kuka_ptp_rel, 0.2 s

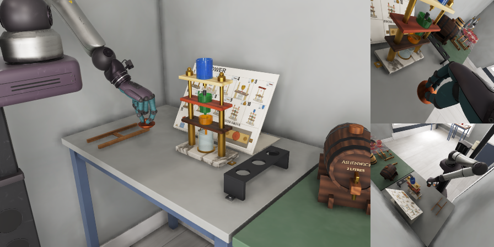R joints -64 69 -40 132 32 -4 72, 364 -14 163, 3 -6 -100, 48 -87 6, 7, tips 15 33 124, 24 55 126, 6 56 125, -10 42 56, -22 42 51. Torso joints 860. Base. Camera -166 -886 526, 58 73 -36, 77 -64 -4

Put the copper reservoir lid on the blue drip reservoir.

PTP_REL {A1 1.76, A2 -7.81, A3 -5.52, A4 1.42, A5 -6.02, A6 0.14, A7 -6.18}
GRIP(0.0)
